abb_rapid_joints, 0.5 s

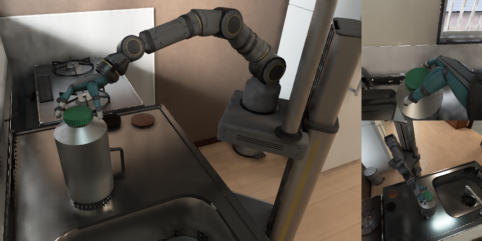R joints -43 42 12 61 20 22 26, 444 563 244, -24 69 -69, 93 37 5, 81, tips 13 -11 103, 18 89 104, 3 90 105. Torso joints 550. Camera 13 1048 632, 28 -79 -55, -93 -35 4
MoveAbsJ [-42.5,42.4,11.6,60.7,19.8,21.6,25.6], vmax, fine, tool0;
g_MoveTo 80.6;
Set_thumb [13.2,-10.7,103.2];
Set_index [17.9,89.2,104.2];
Set_middle [3.4,89.8,105.3];
Set_torso [550.2];

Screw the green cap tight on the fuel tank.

MoveAbsJ [-33.3,55.5,26.8,42.0,23.5,39.2,4.2], vmax, fine, tool0;
Set_thumb [13.1,-10.9,103.5];
Set_index [18.4,89.1,104.0];
Set_middle [3.3,89.3,105.6];
